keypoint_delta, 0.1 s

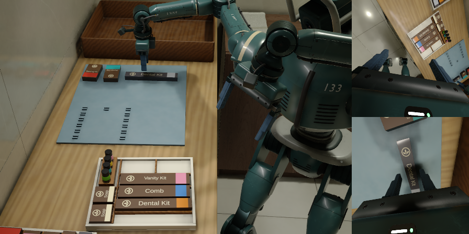R -127 881 1451, 1 100 0, 5 0 100, 48. L 144 607 758, -32 95 -6, -66 -17 73, 110. Base. Camera 956, 0 62 78, 100 0 0

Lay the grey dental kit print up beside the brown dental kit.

R500502499499501501499501501 L500500500 B500500500
